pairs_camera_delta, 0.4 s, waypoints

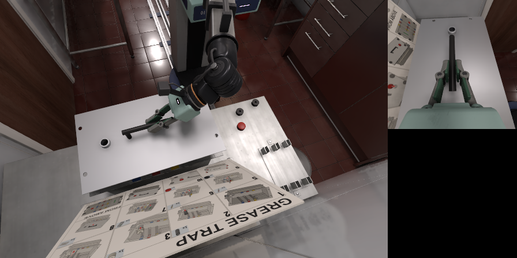R -112 -12 547, -80 47 39, -32 -87 38, 13. Camera 767, 6 -42 -91

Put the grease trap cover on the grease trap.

position x=+1 y=+1 z=+2 rotation rx=-0.1 ry=-0.2 rz=+0.2 grip=-13
